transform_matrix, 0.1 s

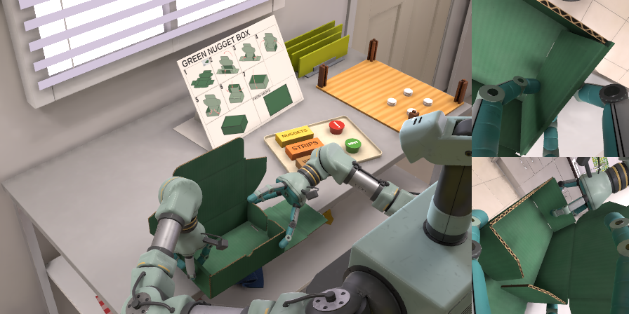R 508 -62 91, 8 95 -30, 87 8 48, 142, tips 0 -87 144, 69 40 147, -85 52 136. L 527 141 43, 0 -7 -100, -83 56 -3, 30, tips 0 24 144, 20 -11 144, -20 -11 144. Base. Camera -269 710 1164, 58 -52 -63, -66 -75 0
right matrix: -0.480 0.874 0.075 0.508 0.296 0.081 0.952 -0.062 0.826 0.480 -0.297 0.091; gripper: 0.142; thumb: 0.000 -0.087 0.144; index: 0.069 0.040 0.147; middle: -0.085 0.052 0.136
left matrix: -0.557 -0.830 -0.005 0.527 -0.828 0.556 -0.068 0.141 0.059 -0.034 -0.998 0.043; gripper: 0.030; thumb: 0.000 0.024 0.144; index: 0.020 -0.011 0.144; middle: -0.020 -0.011 0.144
base: 0.000 0.000 0.000

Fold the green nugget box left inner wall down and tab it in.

right matrix: -0.478 0.875 0.076 0.508 0.295 0.078 0.952 -0.062 0.827 0.478 -0.296 0.090; thumb: 0.000 -0.085 0.145; index: 0.068 0.039 0.147; middle: -0.081 0.047 0.139
left matrix: -0.557 -0.831 -0.002 0.527 -0.830 0.557 -0.032 0.142 0.027 -0.016 -0.999 0.042; gripper: 0.011; thumb: 0.000 0.016 0.142; index: 0.010 -0.005 0.141; middle: -0.009 -0.006 0.140
